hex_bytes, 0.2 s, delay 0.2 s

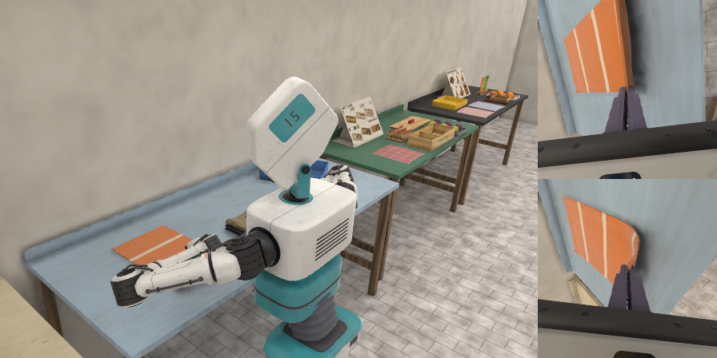R -104 971 1529, -71 70 11, 57 66 -50, 3. L -250 971 1359, -37 74 55, 57 65 -50, 3. Base. Camera 1880, 1 41 91, 100 -3 0

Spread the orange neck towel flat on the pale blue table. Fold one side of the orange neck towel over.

82A96F85C75F7F8845FFB7F097686A7508067DDFF6800800800
